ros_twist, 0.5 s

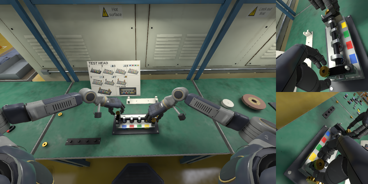R 394 -105 122, 0 0 -100, -16 99 0, 32, tips 15 24 124, 24 70 126, 7 70 126, -10 41 63, -22 40 57. L 450 127 120, 0 1 -100, -33 94 1, 32, tips 15 -23 125, 24 -70 125, 6 -70 126, -10 -41 65, -22 -40 59. Base. Camera 112 -1 711, 66 -1 -75, -2 -100 0

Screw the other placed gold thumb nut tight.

right_twist: {linear: {x: 0.001, y: 0.001, z: 0.000}, angular: {x: 0.00, y: 0.00, z: 1.05}}
right_gripper: {position: 0.031}
right_thumb: {thumb_x: 0.000, thumb_y: 0.000, thumb_z: 0.000}
right_index: {index_x: 0.000, index_y: 0.000, index_z: 0.000}
right_middle: {middle_x: 0.000, middle_y: 0.000, middle_z: 0.000}
right_ring: {ring_x: 0.000, ring_y: -0.002, ring_z: 0.002}
right_little: {little_x: -0.001, little_y: 0.000, little_z: 0.002}
left_twist: {linear: {x: -0.003, y: -0.001, z: 0.001}, angular: {x: 0.00, y: 0.01, z: 1.04}}
left_gripper: {position: 0.032}
left_thumb: {thumb_x: 0.000, thumb_y: 0.000, thumb_z: 0.000}
left_index: {index_x: 0.000, index_y: 0.000, index_z: 0.000}
left_middle: {middle_x: 0.000, middle_y: 0.000, middle_z: 0.000}
left_ring: {ring_x: 0.000, ring_y: 0.002, ring_z: 0.002}
left_little: {little_x: 0.000, little_y: 0.000, little_z: 0.000}
cmd_vel: {linear: {x: 0.000, y: 0.000}, angular: {z: 0.000}}
